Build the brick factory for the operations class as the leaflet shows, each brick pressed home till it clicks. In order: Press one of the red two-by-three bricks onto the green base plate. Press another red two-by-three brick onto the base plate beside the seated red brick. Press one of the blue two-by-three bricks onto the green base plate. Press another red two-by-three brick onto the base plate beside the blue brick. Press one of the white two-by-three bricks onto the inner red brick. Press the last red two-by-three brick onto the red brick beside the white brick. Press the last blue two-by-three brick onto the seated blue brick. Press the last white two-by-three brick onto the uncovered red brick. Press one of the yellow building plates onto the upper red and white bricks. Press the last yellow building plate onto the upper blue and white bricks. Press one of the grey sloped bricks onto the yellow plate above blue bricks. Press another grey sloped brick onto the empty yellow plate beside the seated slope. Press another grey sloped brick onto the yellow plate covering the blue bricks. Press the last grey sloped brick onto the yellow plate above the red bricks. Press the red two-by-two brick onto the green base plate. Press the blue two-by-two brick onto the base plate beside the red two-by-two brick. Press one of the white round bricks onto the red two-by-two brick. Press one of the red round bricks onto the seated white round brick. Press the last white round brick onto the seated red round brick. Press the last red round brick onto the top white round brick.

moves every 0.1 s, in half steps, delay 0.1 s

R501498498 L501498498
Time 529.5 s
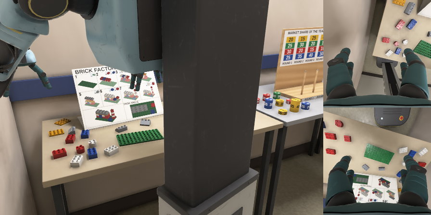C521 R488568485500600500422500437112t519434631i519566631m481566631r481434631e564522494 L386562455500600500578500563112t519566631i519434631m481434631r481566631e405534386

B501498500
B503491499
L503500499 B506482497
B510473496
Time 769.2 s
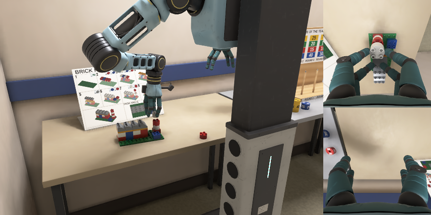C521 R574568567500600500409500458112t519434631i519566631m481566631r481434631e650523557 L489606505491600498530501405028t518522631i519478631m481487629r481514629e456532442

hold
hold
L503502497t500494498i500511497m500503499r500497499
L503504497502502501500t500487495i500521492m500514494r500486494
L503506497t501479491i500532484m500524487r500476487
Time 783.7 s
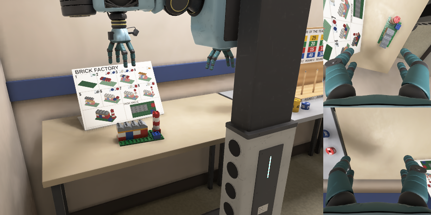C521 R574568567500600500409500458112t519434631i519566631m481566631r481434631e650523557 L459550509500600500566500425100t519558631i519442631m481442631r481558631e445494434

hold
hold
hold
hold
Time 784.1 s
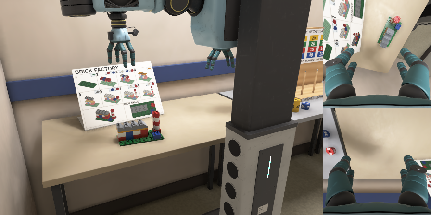C521 R574568567500600500409500458112t519434631i519566631m481566631r481434631e650523557 L459550509500600500566500425100t519558631i519442631m481442631r481558631e445494434

hold
hold
hold
hold
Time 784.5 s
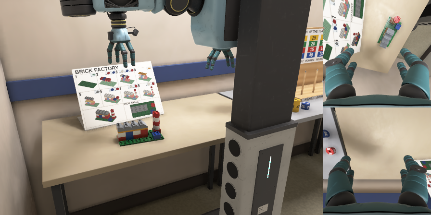C521 R574568567500600500409500458112t519434631i519566631m481566631r481434631e650523557 L459550509500600500566500425100t519558631i519442631m481442631r481558631e445494434

done
